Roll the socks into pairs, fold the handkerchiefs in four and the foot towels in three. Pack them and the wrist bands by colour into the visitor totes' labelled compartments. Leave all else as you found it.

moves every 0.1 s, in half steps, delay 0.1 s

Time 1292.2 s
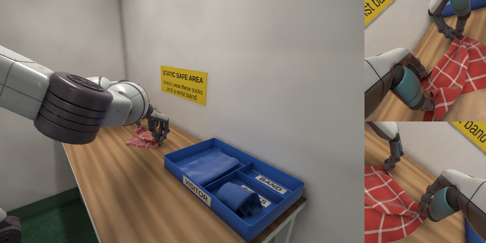C521 R472609475501600501576499565000t522549653i532564654m507562655e447531343 L449611518499600500400499510057t521480654i530404655m506401655e313561503

L512500497500496500500t500498500i500504500m500505500
L512502499500494500500t500502500i500501500m500501500
L514500500500494500500t501489498i500508499m500505499
L514500498500496500500t500498500i500501500m500502500
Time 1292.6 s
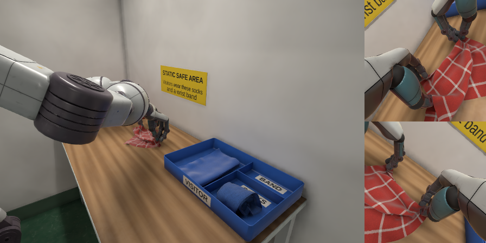C521 R472609475501600501576499565000t522549653i532564654m507562655e447531343 L451611517499600500400499506049t522476653i530408654m506406654e315561502

L514500498500496500500t500495499i500503500m500502500
L514502498500496500500t499504500i500497500
L512502497500494500500m500501500
L514500498
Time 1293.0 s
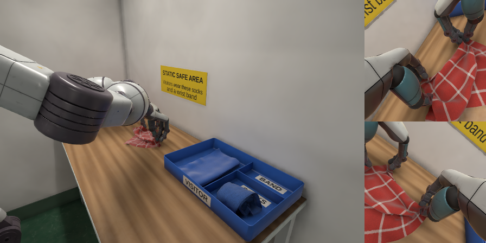C521 R472609475501600501576499565000t522549653i532564654m507562655e447531343 L454611517499600500400499503046t521475653i530409654m506408654e318561501

L514500498502496500500
L514500498502494500500
L510504497500494500500
L508506499500496500500
